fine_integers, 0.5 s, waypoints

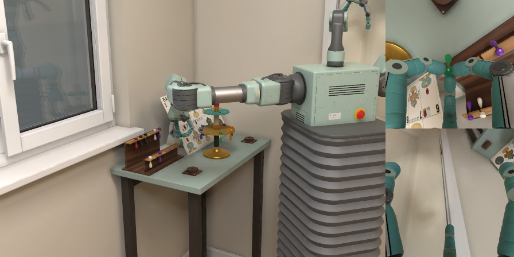R 206 -159 616, 42 0 -91, 65 70 30, 142, tips 0 -82 147, 71 41 147, -71 41 147. L 332 541 133, 8 -7 -99, -54 83 -11, 10, tips 0 12 131, 13 -7 132, -10 -5 131. Base. Camera -1546 959 729, 93 -23 -28, -25 -97 -2
20595,-15948,61570,10640,25168,2299,14210,0,-8182,14668,7072,4081,14673,-7071,4081,14674,33154,54068,13263,-8749,29559,-1458,979,0,1220,13131,1349,-722,13181,-978,-544,13126,0,0,0

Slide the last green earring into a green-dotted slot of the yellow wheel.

20613,-15977,61564,10643,25171,2316,14210,0,-8180,14669,7068,4079,14675,-7068,4079,14675,35687,42196,12863,-11213,28470,-2593,0,0,812,12867,455,-269,12661,-203,-305,12628,-2,3,3
